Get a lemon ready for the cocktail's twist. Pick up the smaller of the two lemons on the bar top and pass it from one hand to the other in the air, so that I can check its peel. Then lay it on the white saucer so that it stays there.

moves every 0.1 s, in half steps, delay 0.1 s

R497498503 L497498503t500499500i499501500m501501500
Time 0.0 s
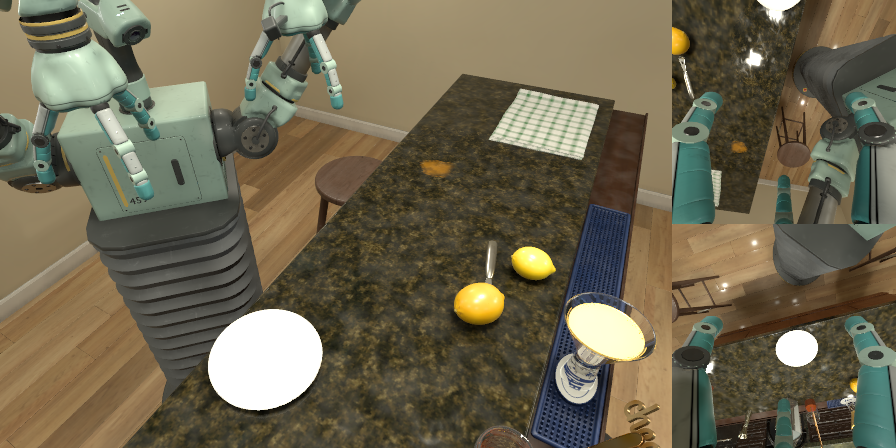C541 R430572368500600500596500526142t500418647i571541647m429541647e366541381 L485571421500600500404500473142t500582647i571459647m429459647e505541482

L509500498t500491500i492505500m508505500
L528506493500498500500t500488500i490506500m510506500
L554514484500494500500t500489500i490505500m510505500
L579522477500488500500t500492500i491505500m509505500
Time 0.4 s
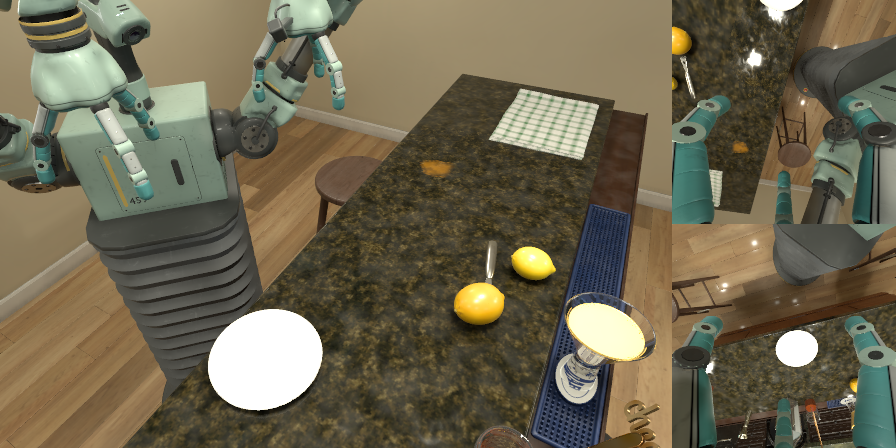C541 R429572368500600500596500526142t500418647i571541647m429541647e366541381 L490572420500600500404500472125t500571647i561465647m439465647e507542482

L597526473500482500500t500494500i490505500m510505500
L605530471499476498500t500495500i490506500m510506500
L610532470499472498500t500495500i491506500m509506500
R494498502 L610534470500470497500t500493500i492505500m508505500e534524472
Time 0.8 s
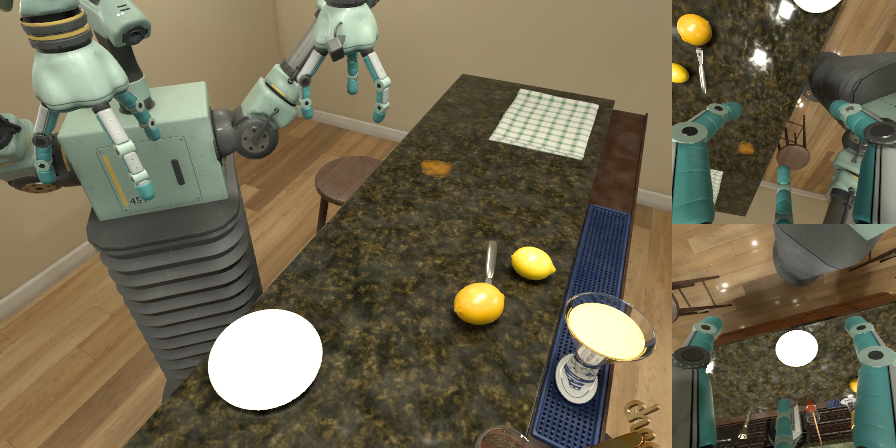C541 R430572368500600500596500526142t500418647i571541647m429541647e366541381 L509578414499600500409499460103t500563647i550471647m450471647e512546479

L608534469502470499500t500492500i496502500m504502500e534526465
L607536470500470497500t500492500i496502500m504502500
L607538470499472498500t500501500i499501500m501501500
L607540470499472498500t500496500i489507499m511507499
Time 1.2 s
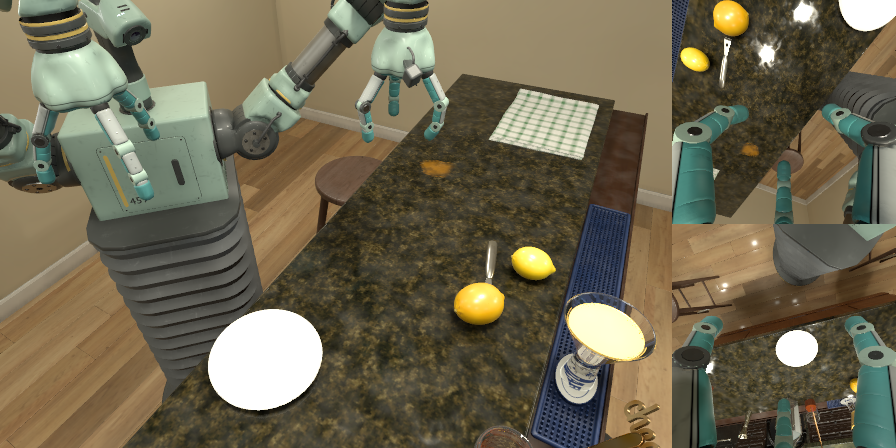C541 R430572368500600500596500526142t500418647i571541647m429541647e366541381 L529585408499600500418499443090t500555647i545474647m455474647e517551474

L607542470499472498500t500499500i499500500m501500500
L605544471500470497500t500495500i501499500m499499500
L605546471500470497500i499500500m501500500
L603548471500470497500i502499500m498499500
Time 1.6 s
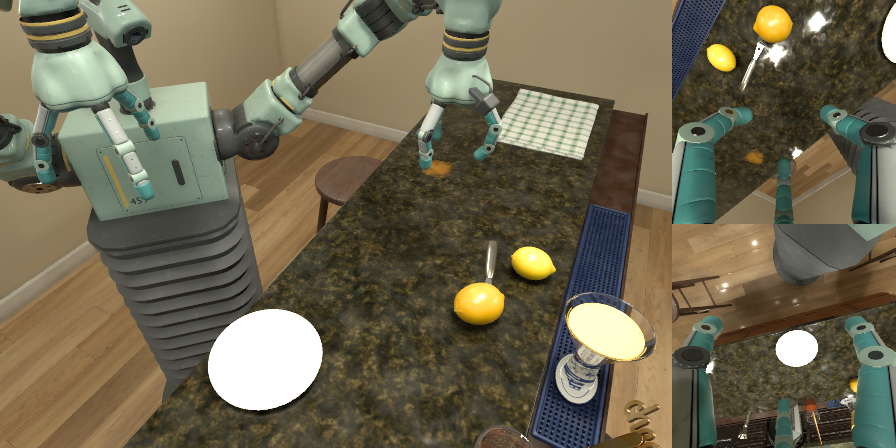C541 R430572368500600500596500526142t500418647i571541647m429541647e366541381 L549593403499600500429500429085t500552647i543475647m457475647e522555465

L603552471499470498500e530542429
L600556471499470498500e529546425
L598560472499472498500e527552419
L595564474499472498500
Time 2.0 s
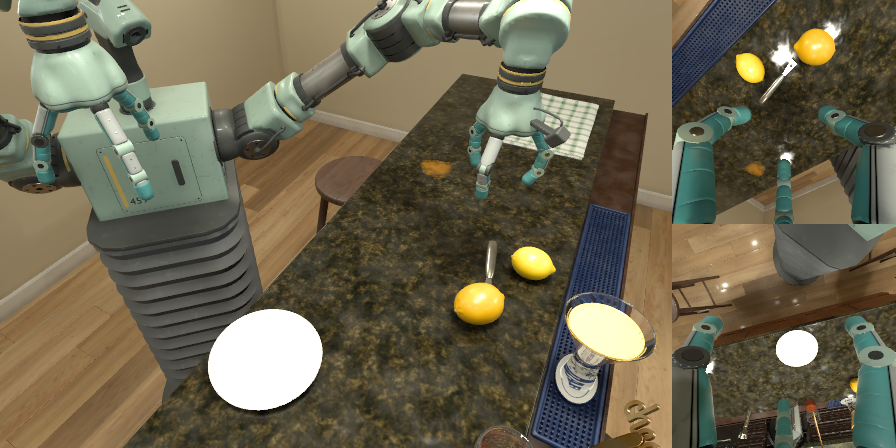C541 R430572368500600500596500526142t500418647i571541647m429541647e366541381 L568604397499600500444500417085t500552647i543475647m457475647e527562452

L586566476499474498500
L575564478499478498500
L559556483500486497500
L544548488
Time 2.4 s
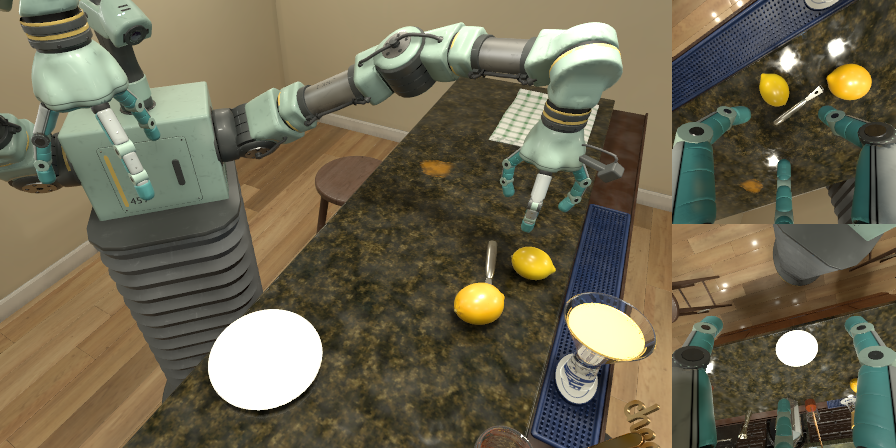C541 R430572368500600500596500526142t500418647i571541647m429541647e365541381 L583616393499600500456500410086t500552647i544475647m456475647e529572436

L525532493
L509516498
L497504503499500498500
L494498505
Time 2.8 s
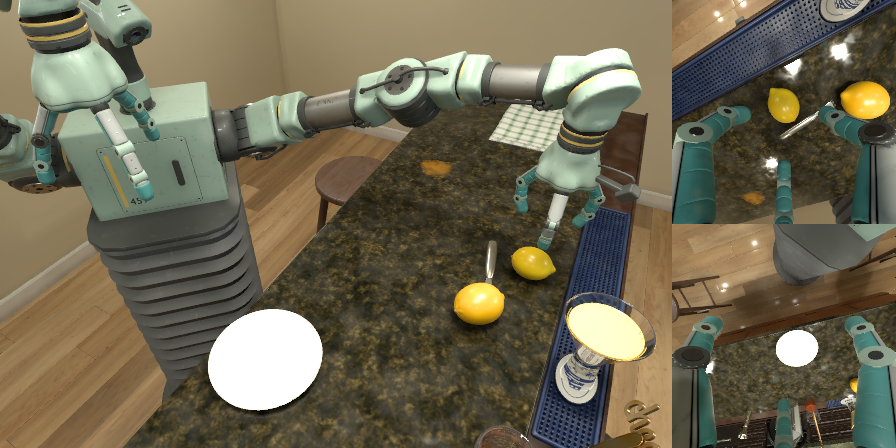C541 R430572368500600500596500526142t500418647i571541647m429541647e365541381 L587621391500600500457500410086t500552647i544475647m456475647e529578429

hold
hold
L493502503
L494520505
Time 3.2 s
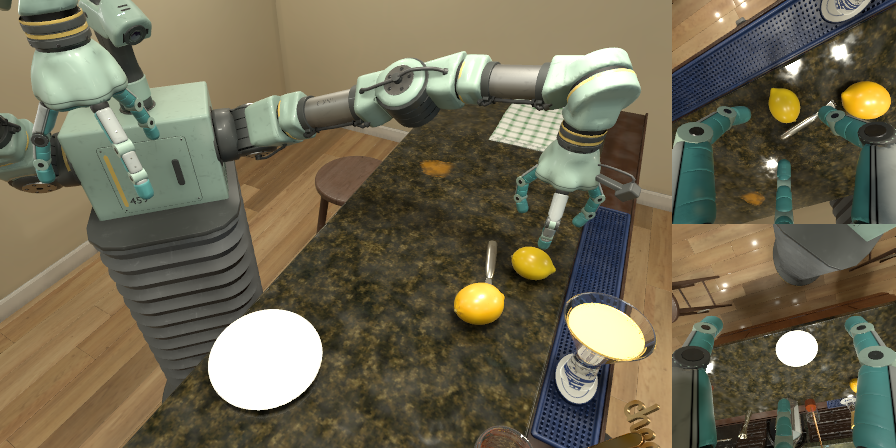C541 R429572368500600500596500526142t500418647i571541647m429541647e365541381 L587621391500600500457500410086t500552647i544475647m456475647e529578429

L495542509500502500500t500497500i499501500m501501500
L493570511500506500500t500496499i494503499m506503499
L495586509499508498500t500497500i497502500m503502500
L494592505497508500500t500497500i496502500m504502500
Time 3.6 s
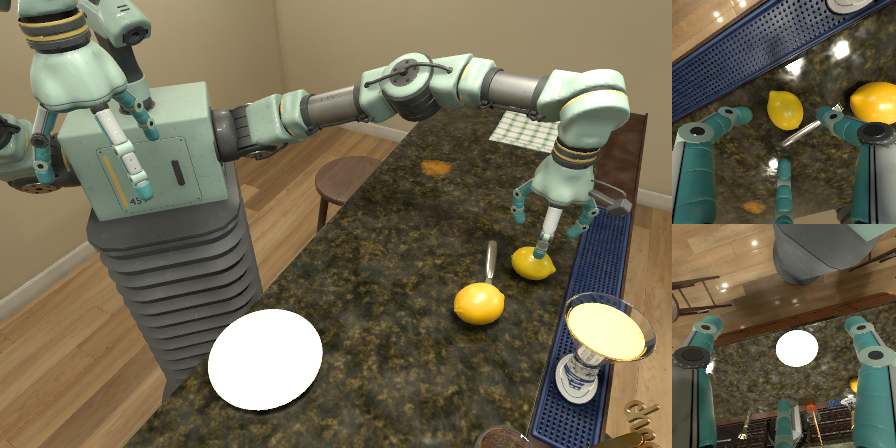C541 R430572368500600500596500526142t500418647i571541647m429541647e365541381 L587632392500600501454501411078t500548647i540477646m460477646e533580438

L494584502497506500500t500491499i490506499m510506499
L494566502500504500500t500498500i498501500m502501500
L494548502500502500500t500492499i491505499m509505499
L494526502t500501501i503498501m497498501
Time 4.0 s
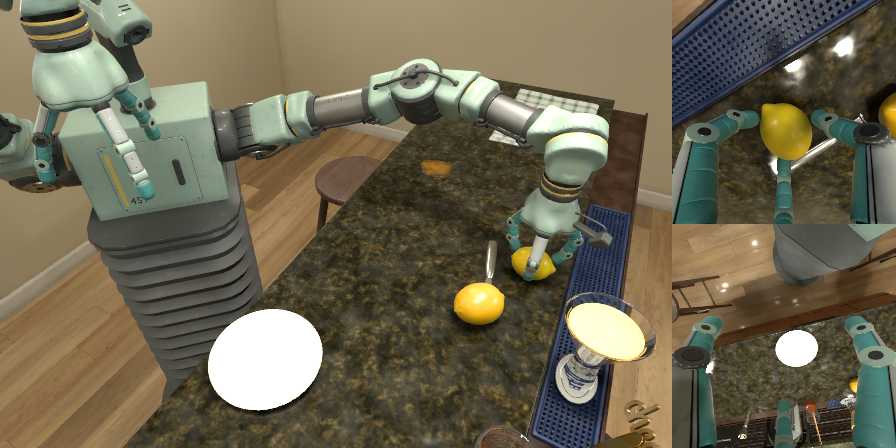C541 R430572368500600500596500526142t500418647i571541647m429541647e365541381 L587645392500600500451500413066t500543646i535480646m465480646e536585442

Lt500501500
L495498504i505497500
Lt500495500i496503500m504503500
Lt500488500i489506500m511506500
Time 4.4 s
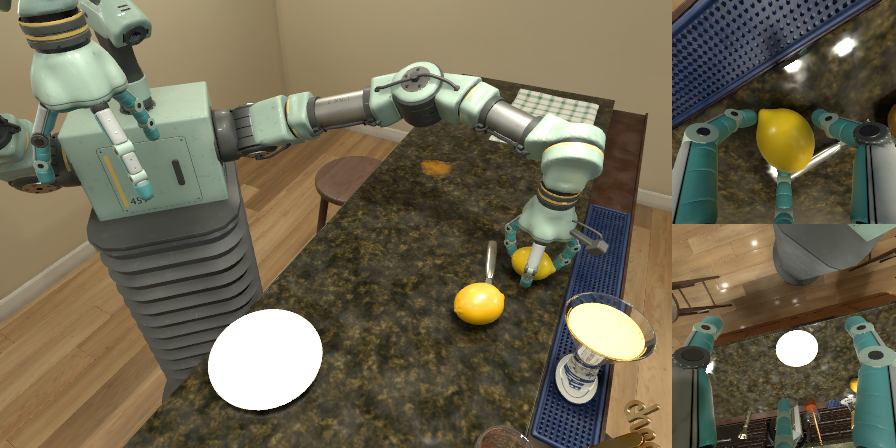C541 R429572368500600500596500526142t500418647i571541647m429541647e365541381 L587647392500600500451500413069t500543647i537479647m464479647e536585443

Lt500488500i490506500m511506500
Lt500495500i496502500m503502500
Lt500495498i492505497m507505497
Lt500489496i484510494m515510494
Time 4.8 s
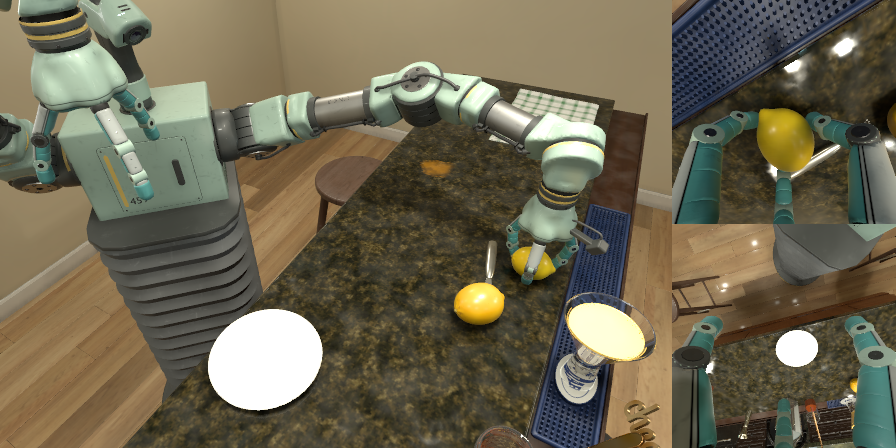C541 R430572368500600500596500526142t500418647i571541647m429541647e365541381 L587647392500600500451500413057t500536647i532481647m469482647e536585443

Lt500484494i479513491m521512491
Lm520511492
Li481512493
Lm518511493
hold
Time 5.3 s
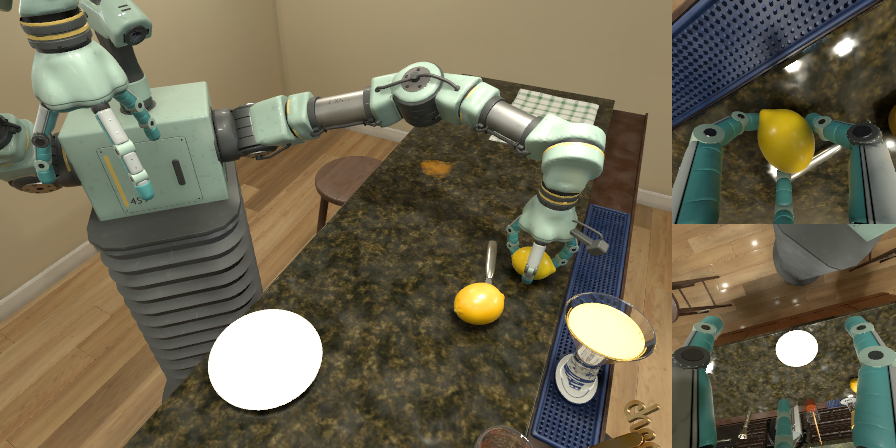C541 R430572368500600500596500526142t500418647i571541647m429541647e365541381 L587647392500600500451500413053t500535646i530482646m471483646e536585443

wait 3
L492494506
L489492506e503506500
hold
hold
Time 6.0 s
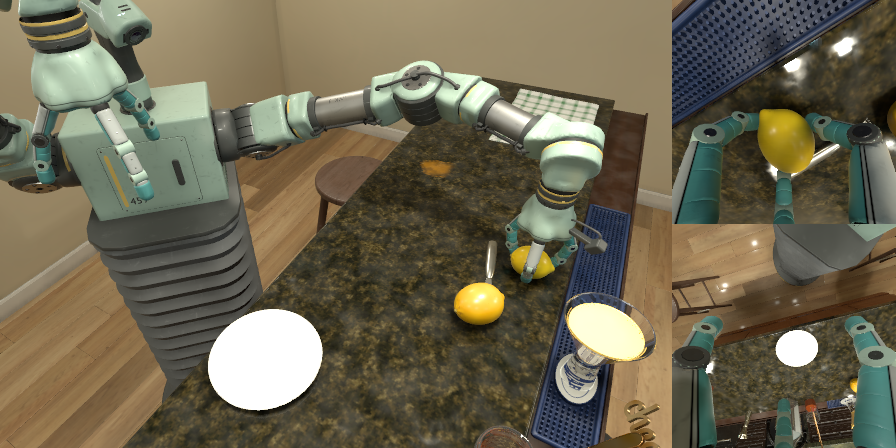C541 R430572368500600500596500526142t500418647i571541647m429541647e365541381 L587647393500600500452500413053t500535646i530482646m471483646e537586444

L495494504
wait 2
R507502502t500506500i495497500m505497500 L493474503i482513493
R521504504500500497500t500512500i490494500m510494500 L488448502
R535508505502498490500t500511500i490494500m510494500 L476418502494502505500
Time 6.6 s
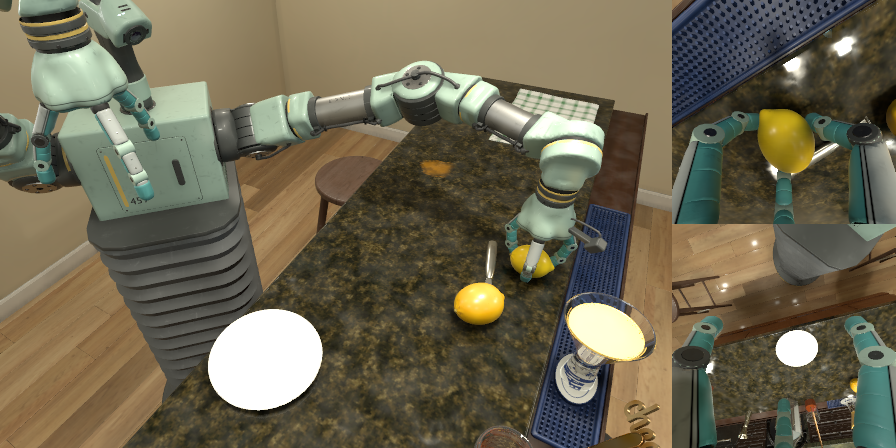C541 R431573368500600500596500526140t500422647i568539647m432539647e367541381 L586645393500600500451500413053t500535646i530483646m471483646e536584444

R545510505505494483500t500509499i491495499m509495499 L463402499488506510500
R548512505506492479500t500506500i491495500m509495500 L452408501478510518500
R551512505508492475500t500505500i490495500m510495500 L446422500473512524500
R552514504509492472500t500506500i490494500m510494500 L443440503469514528500
